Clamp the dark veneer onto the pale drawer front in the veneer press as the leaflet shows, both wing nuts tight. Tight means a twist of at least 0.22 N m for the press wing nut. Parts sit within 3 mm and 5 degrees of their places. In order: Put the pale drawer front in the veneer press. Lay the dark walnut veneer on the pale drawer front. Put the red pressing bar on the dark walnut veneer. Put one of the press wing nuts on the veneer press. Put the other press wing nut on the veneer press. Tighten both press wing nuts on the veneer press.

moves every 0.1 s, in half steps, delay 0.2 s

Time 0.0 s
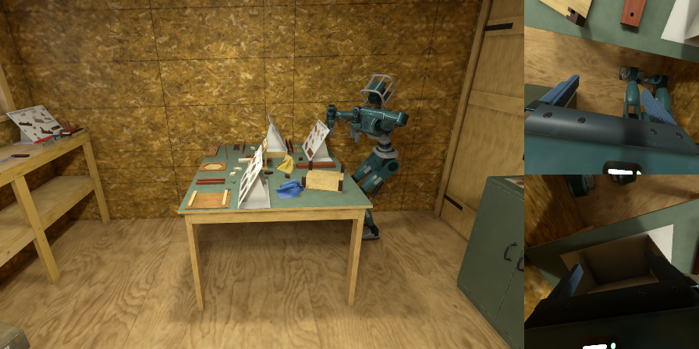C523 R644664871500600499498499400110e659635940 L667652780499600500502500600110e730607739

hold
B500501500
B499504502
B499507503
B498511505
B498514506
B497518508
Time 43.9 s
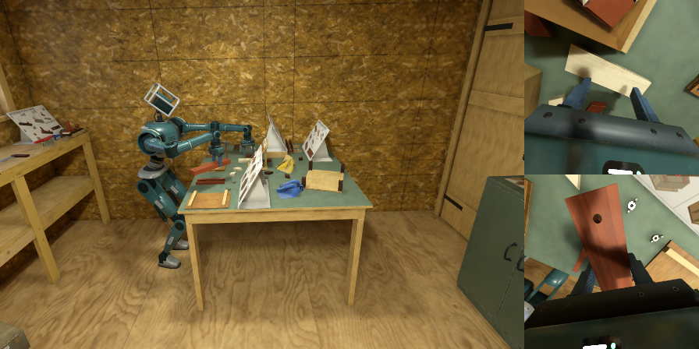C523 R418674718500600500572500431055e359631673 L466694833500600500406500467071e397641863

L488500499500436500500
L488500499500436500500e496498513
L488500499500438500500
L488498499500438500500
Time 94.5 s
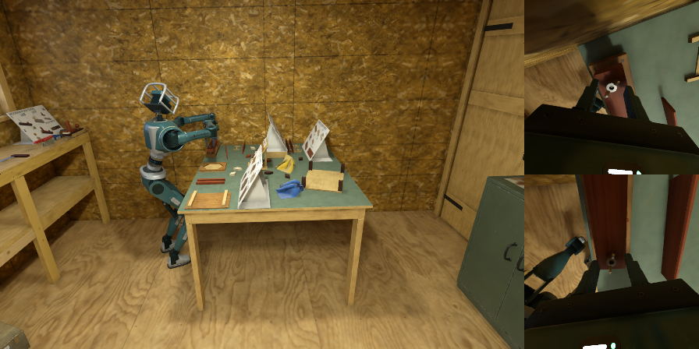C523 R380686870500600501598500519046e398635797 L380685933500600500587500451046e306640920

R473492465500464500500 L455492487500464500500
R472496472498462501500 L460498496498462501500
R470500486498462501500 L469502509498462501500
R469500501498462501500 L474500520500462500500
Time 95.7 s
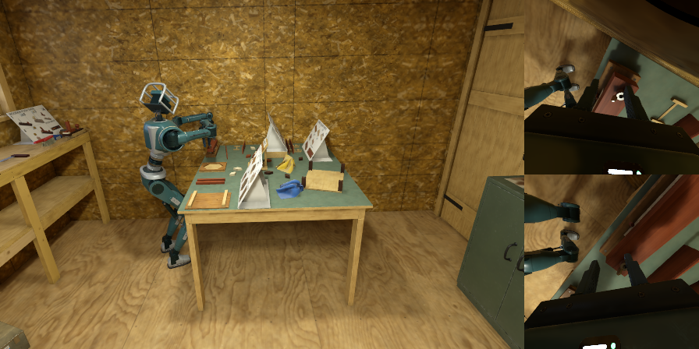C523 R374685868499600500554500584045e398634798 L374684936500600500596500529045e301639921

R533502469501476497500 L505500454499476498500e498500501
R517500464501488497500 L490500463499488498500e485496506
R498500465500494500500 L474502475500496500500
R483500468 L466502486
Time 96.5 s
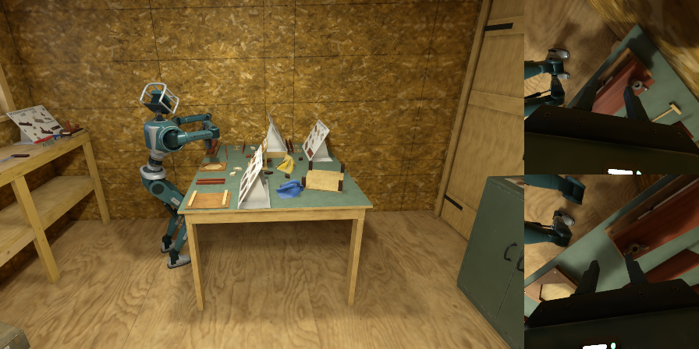C523 R378685859500600501533499595046e405635788 L371684926501600500586500550046e297640922

R478500532 L503500537
R493500535 L518500531
R510500533500500500500 L531500520
R522502529 L537500510
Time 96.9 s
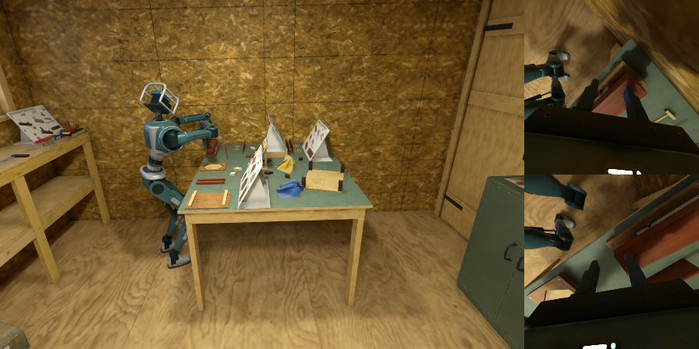C523 R373685863500600500533500595045e402635793 L370685932500600499586500550045e295640922

R533502519 L538500496
R538500503 L531502477
R538500487 L518500466
R532500474 L506500461
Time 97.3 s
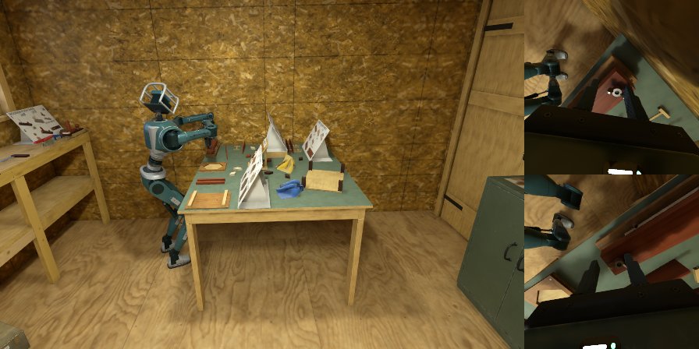C523 R376685868499600500532500595045e399634797 L376685934500600499586501551045e303640921

R514502466 L489502465
R498500465 L474502473
R484500470 L466500486e466498509
R471500475 L463500499e462492509
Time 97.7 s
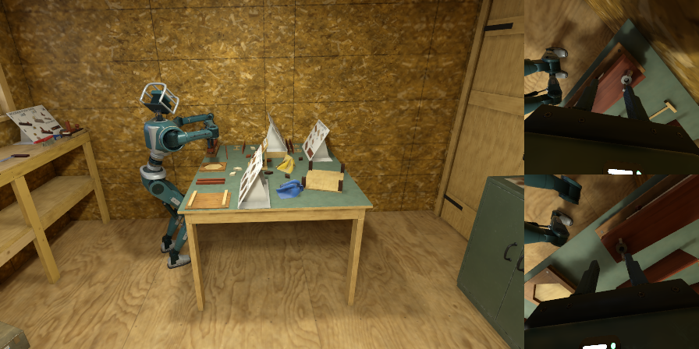C523 R382686863500600501533499595046e403634791 L377685926501600500586499550046e303641921

R463500490 L467500515
R464500505 L475500526
R468500521 L489500535
R477500530 L502500538
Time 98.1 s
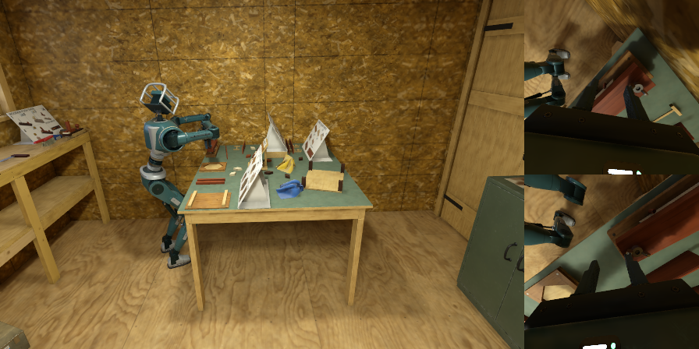C523 R376686859500600500533500594046e405635789 L370685927500600500587500550046e296640922

R493500535 L518500531
R509500534 L530500523
R522500529 L536500508
R533502521 L538502496
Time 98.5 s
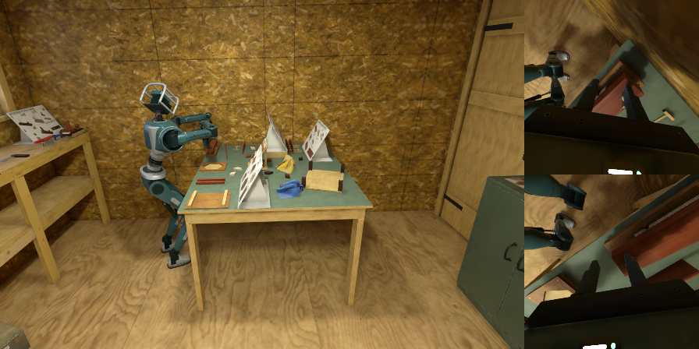C523 R373686865500600499533501594045e401635795 L371685933500600499586501550045e297640922

R539502505 L532502479
R537502490 L522500468
R530500475 L507500462
R516500467 L491500462
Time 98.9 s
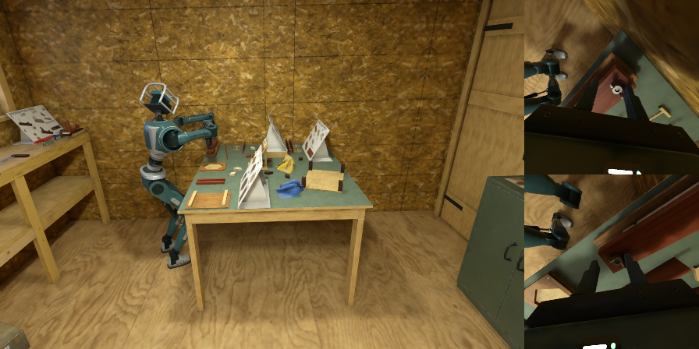C523 R379686868500600500532500595046e399635796 L377685932500600500586500551046e303640921

R498500465 L476500472
R485500467 L467500484
R474500475 L463500499
R464500487 L464500514
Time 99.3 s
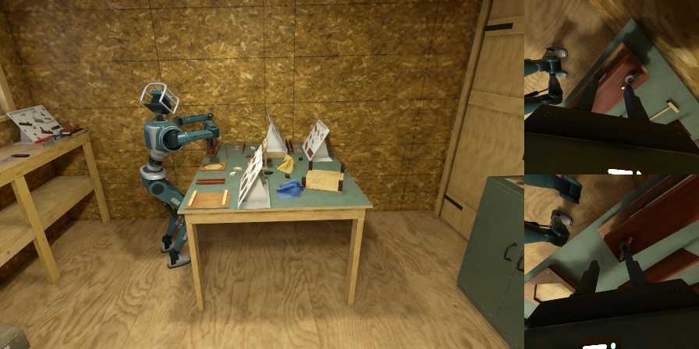C523 R381686861500600501533499594046e404635790 L375685925501600500586499550046e301641921

R463500506 L475500526
R466500518 L486502534
R476500528 L501502536
R492500536 L515500533
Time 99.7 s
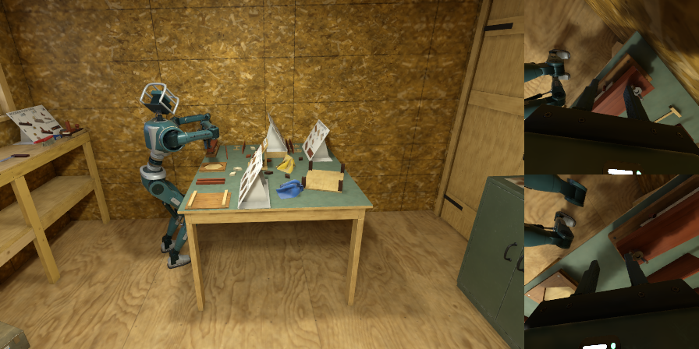C523 R376686859500600500533500594046e404635790 L370685927501600500587500550046e295641922

R509502534 L530500523
R520502530 L535500511e535490493
R532502522 L538500498
R539500505 L534500482
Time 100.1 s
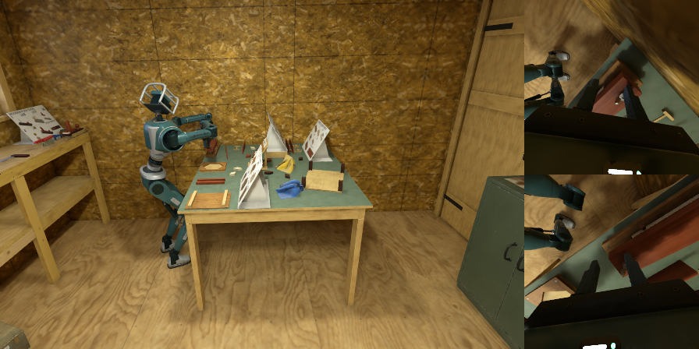C523 R374686866500600500533500595045e400635796 L373685934500600499586501550045e299641922

R538500487 L522500468
R531500482 L512500467
R506504503 L509504495
R487508527 L509508527
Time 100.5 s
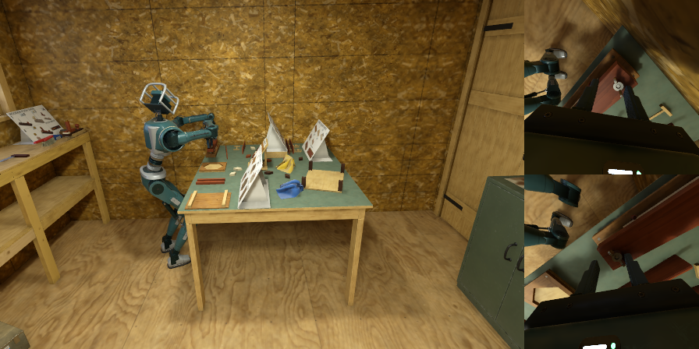C523 R381686866500600500533500595046e400635795 L378686930500600500586500551046e304640921

R486510525 L505512527
R496510509 L503510510
R500506500 L502504499
L499502498
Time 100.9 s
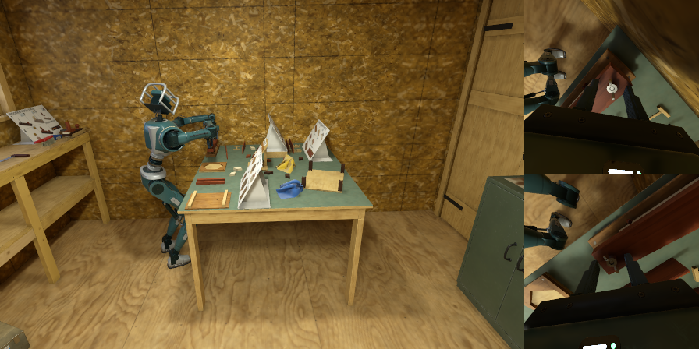C523 R380688870500600500533500595046e399635797 L380687933500600499586500551046e306640920

hold
hold
hold
R500500500500500500460 L500500500500500500460
R500500500500500500460 L500500500500500500460
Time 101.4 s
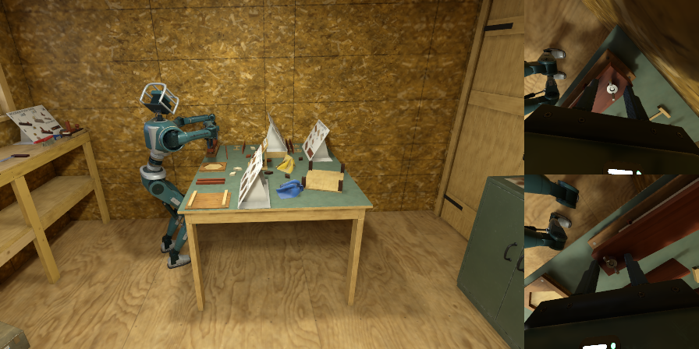C523 R380688870500600500533500595046e398636797 L380688933500600500586500550046e306641920

R500500500500500500460 L500500500500500500460
hold
hold
hold
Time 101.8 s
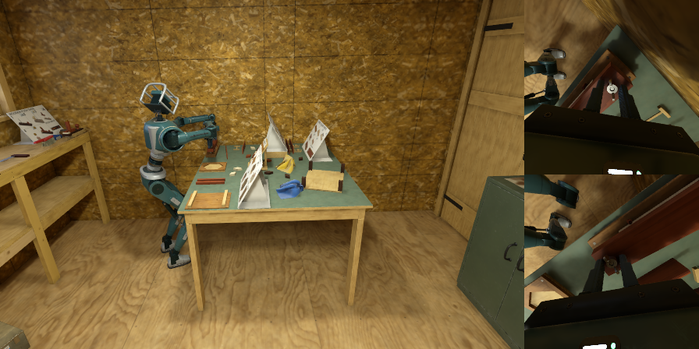C523 R380688870500600500533500595023e398636797 L380688933500600500586500550022e306641920

hold
hold
R500500500500522500500 L500500500500520500500
R500500500500558500500 L500498500500556500500
R500500500500582500500 L500498500500580500500
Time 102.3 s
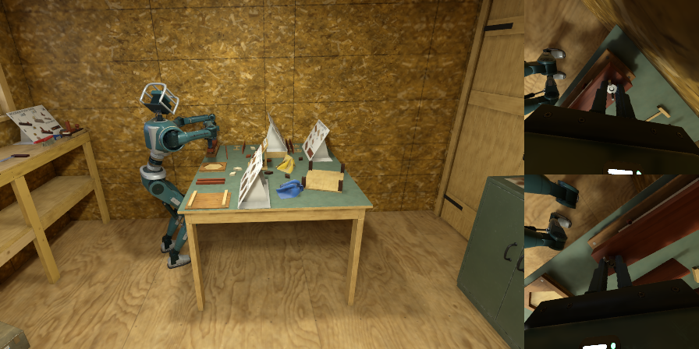C523 R380688870500600500533500595016e398636797 L380688933500600500586500550016e306641920

R500500500500590500500 L500498500500588500500
R500500500502590499500 L500498500500588500500e503492501
R500500500502588499500 L500498500500586500500
R500500500502590499500 L500498500500586500500
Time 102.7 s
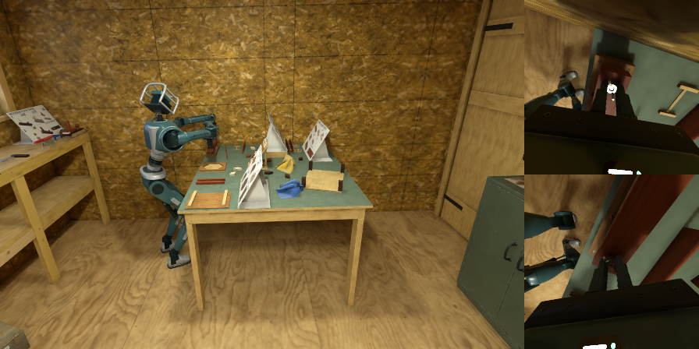C523 R380688870500600500578500563016e398636797 L380688933500600500600500499016e306641920

R500500500502590499500e500508500 L500498500500588500500
R500500500502582499500 L500498500500582500500
R500500500500572500500 L500498500500572500500
R501500502500566500500 L500498500500564500500
